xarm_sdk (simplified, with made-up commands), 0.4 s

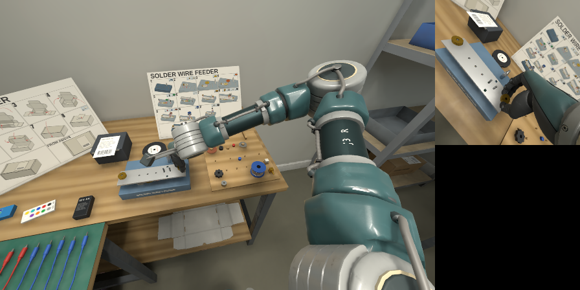R 508 -126 93, 0 0 -100, 100 -1 0, 16, tips 15 30 124, 24 60 125, 6 61 124, -10 43 56, -22 42 51. Base. Head -31 44. Camera 123 -46 555, 61 -37 -70, -52 -86 0
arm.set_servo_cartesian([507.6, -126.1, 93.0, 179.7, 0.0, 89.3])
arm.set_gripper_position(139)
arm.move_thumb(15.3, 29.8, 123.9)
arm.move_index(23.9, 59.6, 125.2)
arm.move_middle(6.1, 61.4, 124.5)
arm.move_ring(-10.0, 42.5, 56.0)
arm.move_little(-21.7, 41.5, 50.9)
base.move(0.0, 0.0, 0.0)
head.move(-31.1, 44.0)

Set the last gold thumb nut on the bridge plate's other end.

arm.set_servo_cartesian([508.3, -125.9, 91.8, 179.9, -0.2, 49.5])
arm.set_gripper_position(9)
arm.move_thumb(17.2, 45.3, 119.0)
arm.move_index(22.5, 52.6, 122.7)
arm.move_middle(6.3, 54.3, 121.8)
arm.move_ring(-10.1, 42.8, 55.8)
arm.move_little(-21.0, 40.7, 51.6)
head.move(-31.0, 44.0)
